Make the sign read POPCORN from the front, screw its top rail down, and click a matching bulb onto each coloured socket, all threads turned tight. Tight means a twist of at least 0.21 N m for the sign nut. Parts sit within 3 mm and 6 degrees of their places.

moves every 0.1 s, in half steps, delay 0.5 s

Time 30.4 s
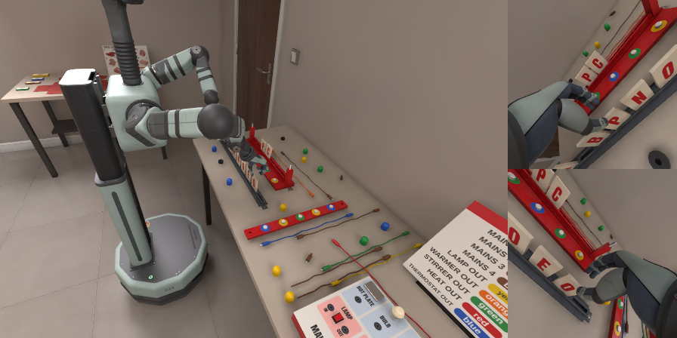C537 R513655446500600499591500540027t513519605i519559605m506559605r492534555e481565381 L487656507500600498408499460027t513480604i520441605m505441606r491466555e440560538

R499498503
hold
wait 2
R494504500t500504500i501496500m500496500 L498506501t500497500i500504500m500504500
R492512501t500506500i501495500m500495500 L500512500t500496500i500505500m500506500
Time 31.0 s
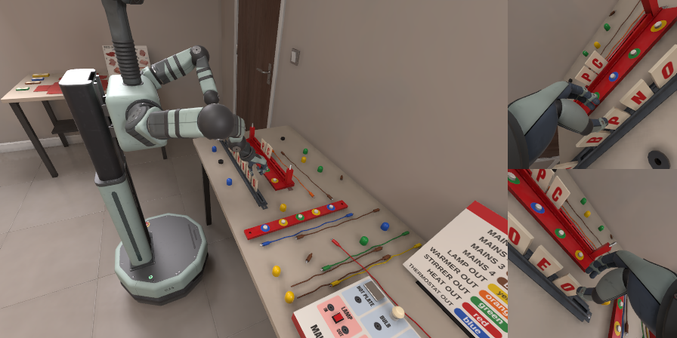C537 R513655446500600499591500540027t513519605i519559605m506559605r492534555e481565381 L487656506500600498408499460027t513480604i520441605m505441606r491466555e440560538

R492522501498498501500i500495500m500495500 L500522500502500499500t500496500i500506500
R496528502t500505500i500495500m500495500 L498530501t500496500i500506500m500506500
R498530501t500505500i500495500m500495500 L498534501500498500500t500496500i500506500m500506500e513532499
R499528503t500505500i500495500m500495500 L498532501500498500500i500506500m500506500
R496522502t500505500i500494500m500494500 L496526502t500496500i500506499m500506499
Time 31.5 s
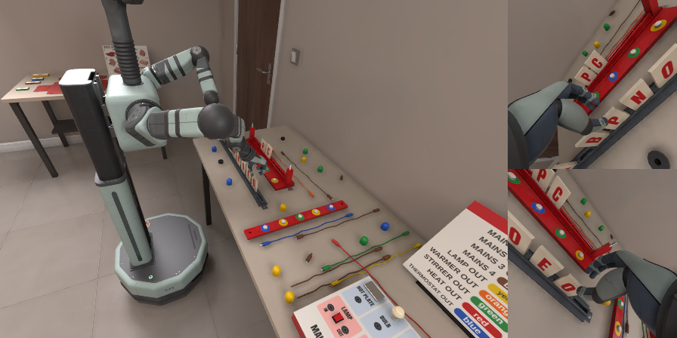C537 R512656446500600499591500540022t513522605i520556605m506556605r492534555e481566382 L487657506500600498408499460022t513478604i520444606m505444606r491466555e441561538

R496514502t499505500i500494500m500494500 L498516501t499496500i500506499m500506499
R496506502t499505500i500494500m500494500 L498506501t499496500i500506500m500506500
Rt500502499m499499499
Rt501507497i499497498m499498498 Lt501495498i499501499m500501499
